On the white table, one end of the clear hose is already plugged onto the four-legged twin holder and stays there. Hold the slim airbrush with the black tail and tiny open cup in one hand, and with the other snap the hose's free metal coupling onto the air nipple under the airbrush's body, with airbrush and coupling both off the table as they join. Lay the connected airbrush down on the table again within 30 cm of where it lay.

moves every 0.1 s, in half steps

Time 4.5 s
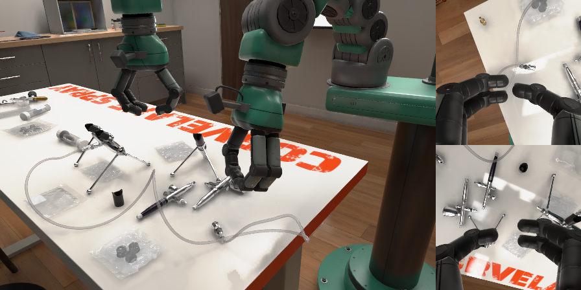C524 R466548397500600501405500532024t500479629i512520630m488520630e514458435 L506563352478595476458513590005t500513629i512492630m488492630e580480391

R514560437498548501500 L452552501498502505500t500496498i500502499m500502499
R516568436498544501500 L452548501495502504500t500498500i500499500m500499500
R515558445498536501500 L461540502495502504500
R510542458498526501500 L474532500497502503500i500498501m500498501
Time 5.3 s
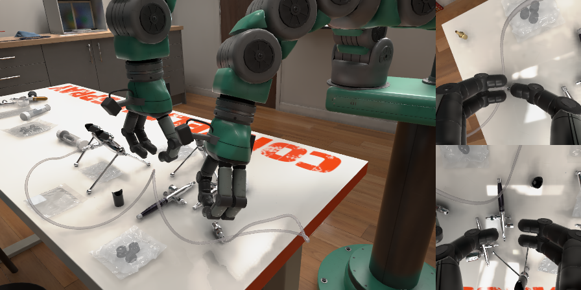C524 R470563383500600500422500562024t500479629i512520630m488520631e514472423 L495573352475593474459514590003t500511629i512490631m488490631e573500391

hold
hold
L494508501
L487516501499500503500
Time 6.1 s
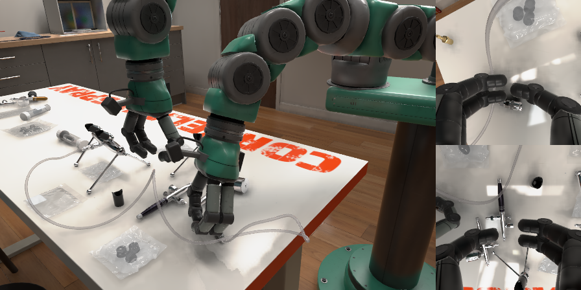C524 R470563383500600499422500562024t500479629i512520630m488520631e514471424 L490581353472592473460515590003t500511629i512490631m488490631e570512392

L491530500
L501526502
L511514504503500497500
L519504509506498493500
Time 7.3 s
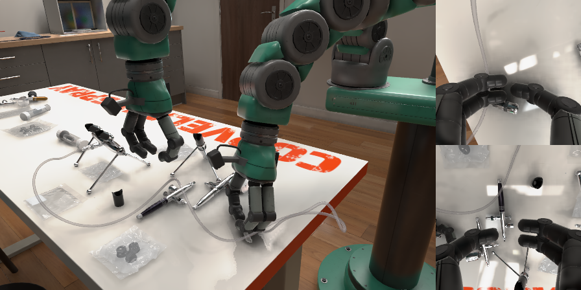C524 R470563383500600500422500562024t500479629i512520630m488520631e514471424 L509585362481596479460512591003t500511629i512490631m488490630e576493393

R501504497 L532498514
R503510497 L524500509t500503500i500497500m500497500
R504516494 L509490505501500497500m500495501
R505520491 L497480499m500497500
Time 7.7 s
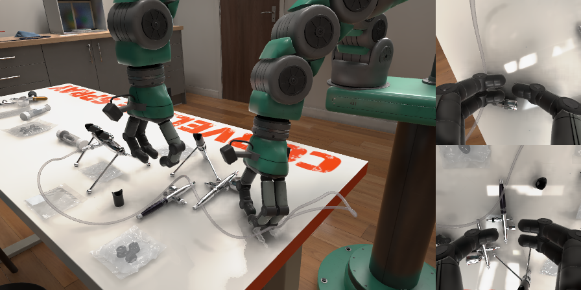C524 R470565382500600500422500562024t500479629i512520630m488520631e514473423 L513584363482596480460512591008t500513629i512488631m488487631e579488396

R505522491 L497474497t500507500i500493500m500493500
R504522494 L499470498t500508500i500492500m500493500
R502524495 L503468501501512497500
R502524495 L505468502503524497500t500503500
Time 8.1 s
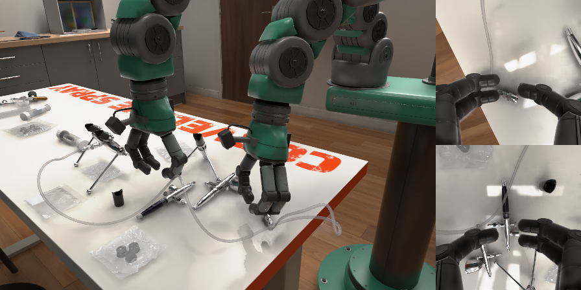C524 R471571380500600500422500562024t500479629i512520630m488520631e514476421 L513577363482597481466512593023t500521629i512481631m488481631e579484396

R505524496500498500500 L510476502502534495500
R505524496 L512484503503544492500
R500524496 L513490505505550491500
R498524496 L515492504505552491500
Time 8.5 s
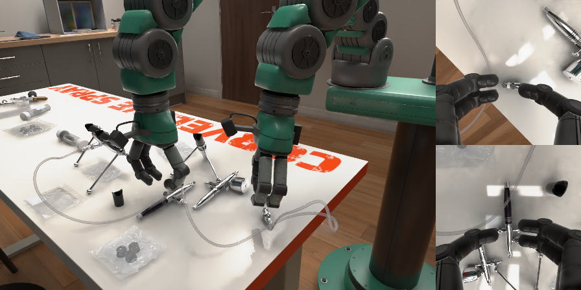C524 R471576379500600500421500562024t500479629i512520630m488520631e513479420 L516574364482598490499510599024t500521629i512480631m488480631e582480392

R499522498 L515494504503554492500
R499516498 L512496503503556492500
L511496504503556492500
L511498504502554490500
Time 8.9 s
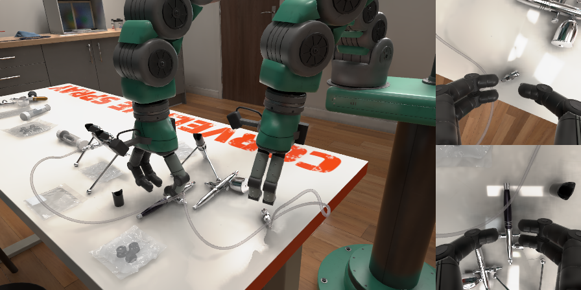C524 R471578379500600500421500562024t500479629i512520630m488520631e513482419 L519573366486599498541508591024t500521629i512480631m488480631e584481388

R500500500 L508504503502554488500
L504504500500554491500
L502506499499554492500
L500506500498554490500
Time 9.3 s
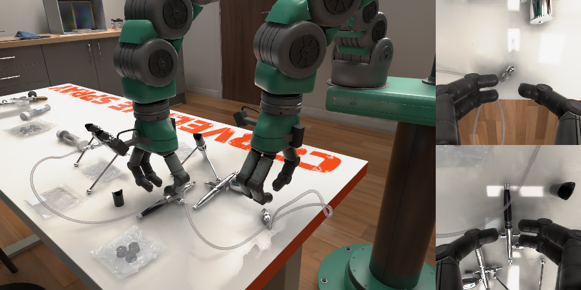C524 R471578379500600499421500562024t500479629i512520630m488520631e513482419 L520574366493600501574504567024t500521629i512480631m488480631e583487383

L500510500498554490500
L498506501497552493500
Rt500499501 L498508501498542494500e487528501
L499504498498530496500e486504508
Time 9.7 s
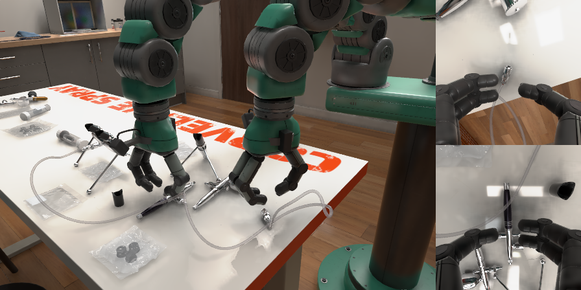C524 R471578379500600499421500562024t500479630i512520630m488520631e513482419 L520575366499600500593501537024t500521629i512480631m488480631e581496382

L500502500498516496500e490498507
Le495498504
L500500500500500500500
hold
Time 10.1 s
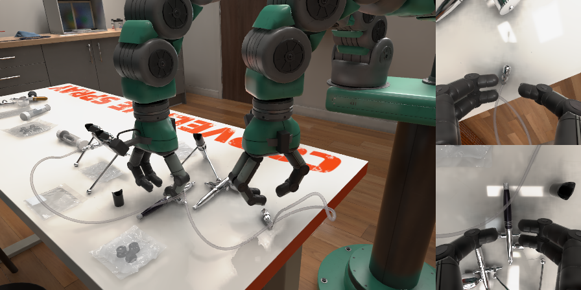C524 R471578379500600499421500562025t500478630i512520630m488520631e513482419 L520575366500600500595500533024t500521629i512480631m488480631e580496383

hold
Rt500501500
hold
Rt500501499 L498500501
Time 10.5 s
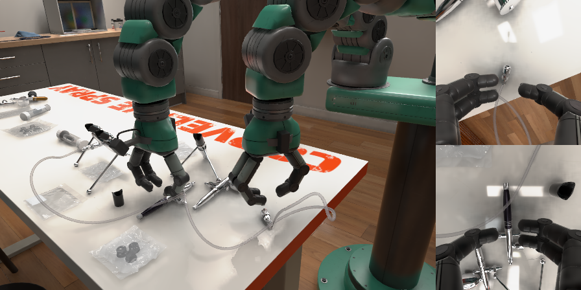C524 R471578379500600499421500562024t500479630i512520630m488520631e513482419 L520575366500600500595500533024t500521629i512480631m488480631e580496383

L498502501500502500500
R500502500500488500500t500500499 L497510499500510500500
R503506501500474500500 L498518494500518500500
R501514502500474500500 L496524495500522500500e495516498
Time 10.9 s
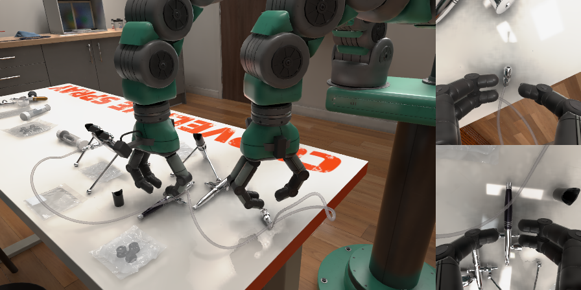C524 R472579379500600499414500552023t500479629i512520630m488520631e513482419 L519578365500600500597500524024t500521629i512480631m488480631e579499382

R500520500500482500500 L496526495500522500500e491504504
R499524498 L497524497500514500500e493502503
R499524498 L500524500
R499520498501510502500 L500524500
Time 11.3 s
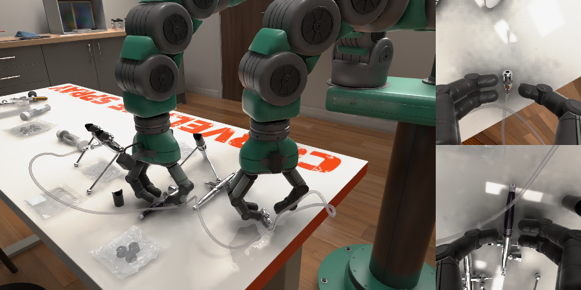C524 R471584379500600500412500548024t500479629i512520630m488520631e512486419 L519583365500600500599500515024t500521629i512480631m488480631e578501383

R498514496501522502500t500499501 L500522500
R498510496500524500500 L499518498
R499508498500520500500 L500512500
R500506500500512500500 L500508500
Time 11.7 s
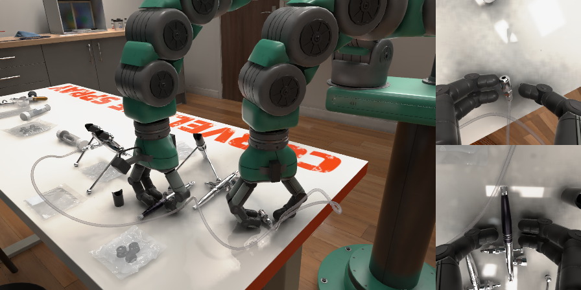C524 R471586379500600500421500561024t500479629i512520630m488520630e511487418 L518586365500600500599500515024t500521629i512480630m488480630e577503383

hold
hold
Rm500501501 Lt500500501
hold
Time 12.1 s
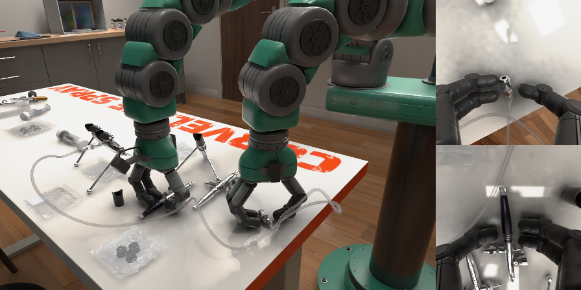C524 R471586379500600500421500561024t500479629i512520630m488520630e511487418 L518586365500600500599500515023t500521629i512480630m488480630e577503383

Rt500500501 Li500499501m500499501
hold
hold
L499504498500484500500
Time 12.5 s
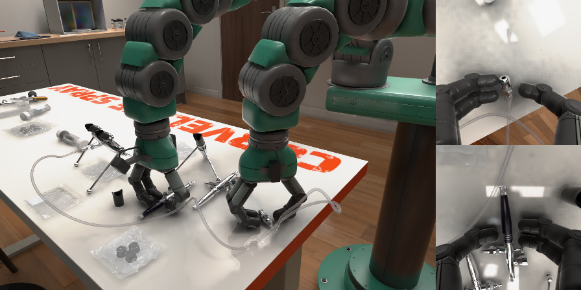C524 R471586379500600500421500561024t500479629i512520630m488520630e511487418 L518586365500600500599500517023t500521629i512480630m488480630e577503383

Rt500502501i500498501m500498501 L498504496500470500500t500497501i500502501m500502501
Rt500505500i500496500m500496500 L499504498500478500500t500495500i500505500m500505500
Rm500495500
Rt500504500i500495500m500495500 Lt500496500i500505500m500505500
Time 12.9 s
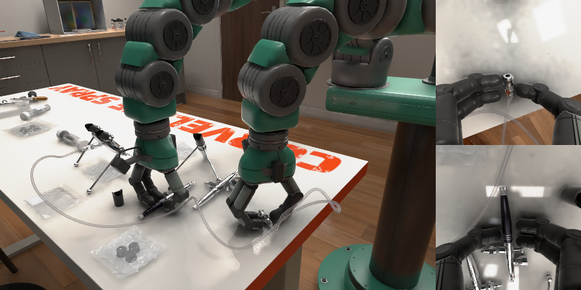C524 R471586379500600500421500561016t500483629i512517630m488516630e512487418 L518586364499600500596501529015t500517629i512484630m488484630e577502383

Ri500496500m500496500 Li500505500m500505500
Rt500502501i500496501m500496501 Lt500498500i500505500m500505500
Rt500503501i500496501m500496501 Lt500497500i500505500m500505500
Ri500496501m500496501 Lt500501500i500500501m500505500
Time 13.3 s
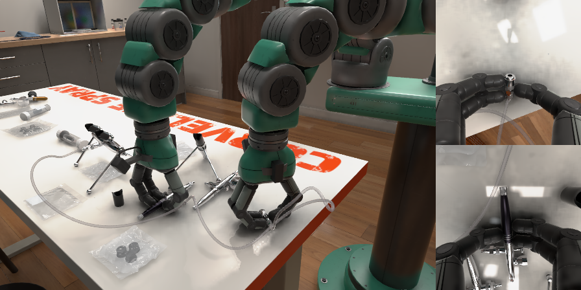C524 R471586379500600500421500561010t500485630i512512631m488512631e512487418 L518586364499600500596501529008t500515629i512488631m488490630e577502383

Rt500499500i500495500m500500501 Li500499500m500505500
Rt500500499i500499500m500499500 Lt500502500m500505500
Rt500508495i500494496m500493496 Lt500496499i500503499m500502499
Rt500516491i500489493m500488493 Lt500488494i500510496m500506496
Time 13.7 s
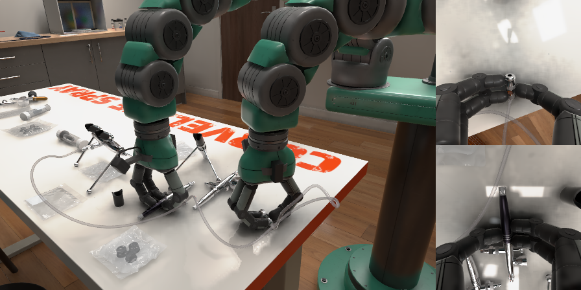C524 R471586379500600500421500561008t500486628i512510630m488511630e511487418 L518586364499600500596501529007t500515629i512489630m488493630e577502383

R502506499t500520486i500484490m500484490 Lt500481488i500515491m500511492
Rt500518488i500485491 Lt500481488i500516491m500513491
Li500517490m500515490
Lm500515491
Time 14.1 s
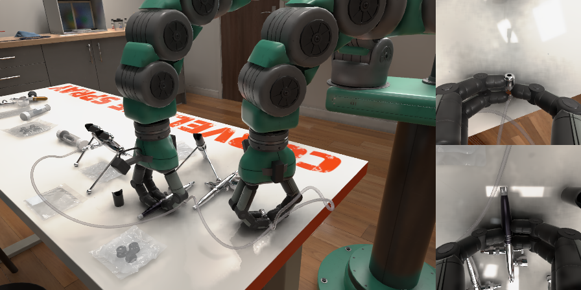C524 R471586379500600500421500561006t500488628i512510629m488510629e512488418 L518586364499600500596501529003t500512628i512490630m488493629e577502383

Rt500518488
hold
R500502500 L501502502
R500492500 L500492500
R503482501 L500480500
R503470503500504500500 L500470500
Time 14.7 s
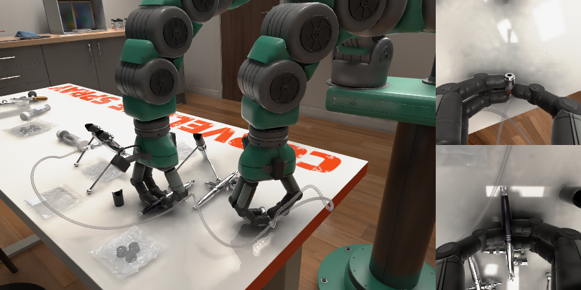C524 R471585379500600500421500561005t500488628i512510629m488511629e512486418 L518584364499600500596501529003t500512628i512490630m488494630e577501383

R504464505500508500500 L501466502
R508456508500512500500 L502460504
R513452510502516499500 L503458503
R516456511501518497500 L504460505
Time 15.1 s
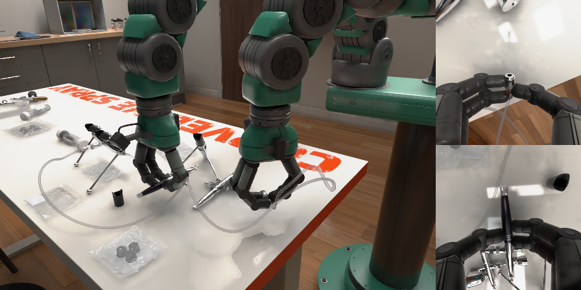C524 R473575380499600500427500568005t500488628i512510629m488511629e515478420 L518576365499600500596501529003t500512628i512490630m488494630e578495384

R515462509501518497500 L505468507
R510476502 L502482506
R504492498 L501494502501498497500
R500500500500500500500
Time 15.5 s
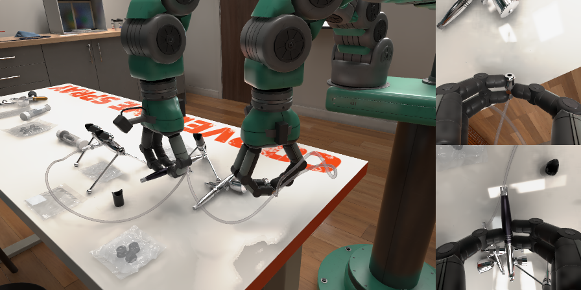C524 R475570381500600500433500574005t500488628i512510629m488511629e516473421 L519571366500600500595500530003t500512628i512490630m488494630e578492385

L500502500500500500500
R499500498
hold
hold
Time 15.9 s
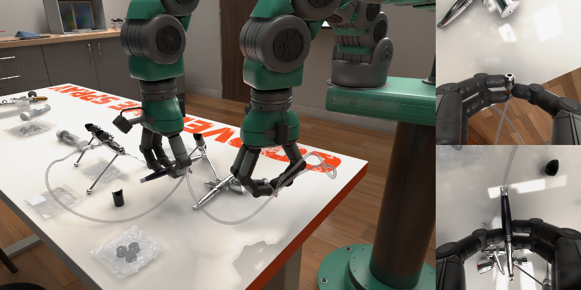C524 R475570381500600500433500574005t500488628i512510629m488511629e516473421 L519572366500600500595500530003t500512628i512490630m488494630e578492385

hold
R507496501499504498500 L500494500496502506500
R515492504497506493500 L500490500490506513500
R522488506495508489500 L497482499487508521500e538438527
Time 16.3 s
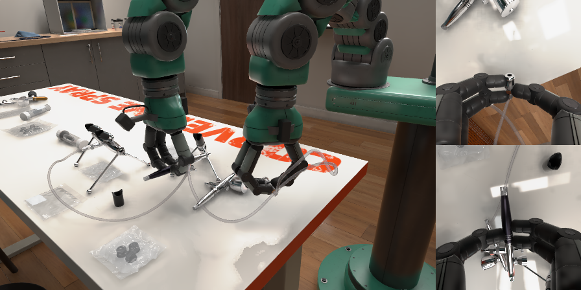C524 R477569382504600498435504576005t500488628i512510629m488511629e517472421 L519570366493600496596508527003t500512628i512490630m488494630e581486387

R527486506494510487500 L497478499484508524500e542436536
R528486505494510485500 L500480496482508528500
R529486507494510485500 L501480497480510530500
R533484505494510485500 L499478498480510530500
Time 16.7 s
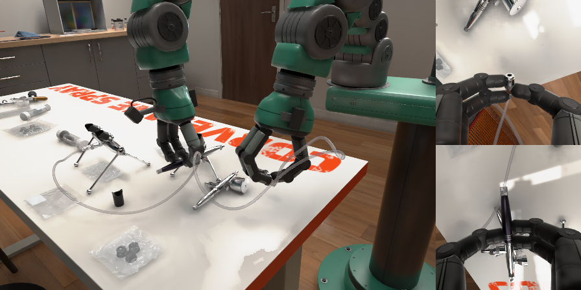C524 R484566383513599492442514580005t500488628i512510629m488511630e516468425 L518566365471594484593531518003t500512628i512490630m488494630e589473396

R532484503491512484500 L498476496479510531500
R529488501491512484500 L499476498479512531500
R525492502493512483500 L499478498480510528500
R522494501495510485500 L497478497481508526500
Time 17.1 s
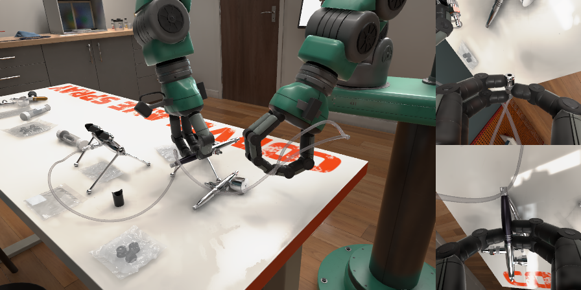C524 R490564383523596484452525584005t500488628i512510629m488511630e515465430 L517561363449582475585553505003t500512628i512490630m488494630e595465407

R519496498495508489500 L498486501483506521500
R517498499496506491500 L499488503486506517500
R515498500496506491500 L498488501487506516500
R513498499496506491500 L500492500487504515500
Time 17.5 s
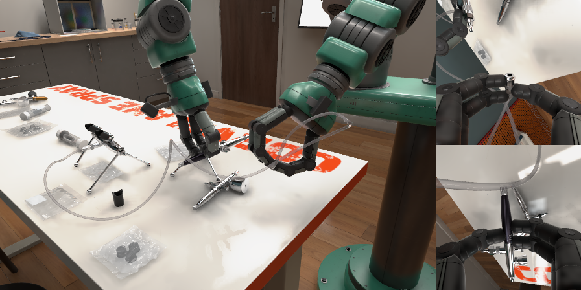C524 R494563382529594480458531585005t500488628i512510629m488511630e514465433 L517558362438572470577564495003t500512628i512490630m488494630e599461403

R512498497496506491500 L497490499486504517500
R514498496496506491500 L497490499486506519500e531514465
R516498497495508489500 L498492501486508519500e530520469
R518496496494510487500 L497486497483508525500t500483489m500515489e534530463
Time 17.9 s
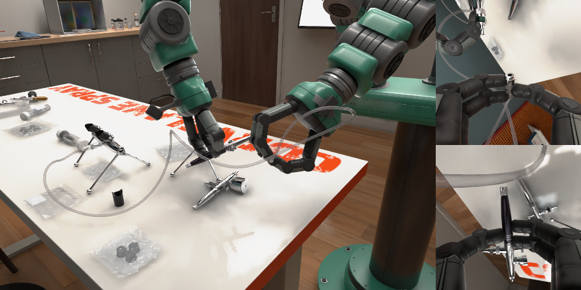C524 R498563382535590475466537586005t500488628i512510629m488511630e513466435 L517555362427559466566573484003t500512628i512490630m488494630e606464395

R524496494494512485500 L497486499480510530500e539542455
R525498493491512484500 L499484498479512531500
R524498496491512484500 L496482495479510531500
R525498498493512483500 L498484494479510533500
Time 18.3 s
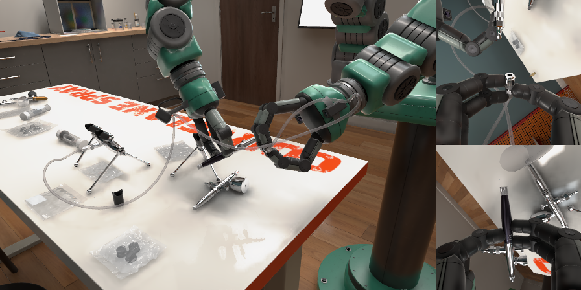C524 R503562380542584466478546586005t500488628i512510629m488511630e512467439 L515550361413535465546583468003t500512628i512490630m488494630e613473387

R524496496493510483500 L498484494479512533500
R518496496494508487500 L498482494479512533500
R512496497496506491500 L497484497480510530500
R506498498 L497494503483508527500
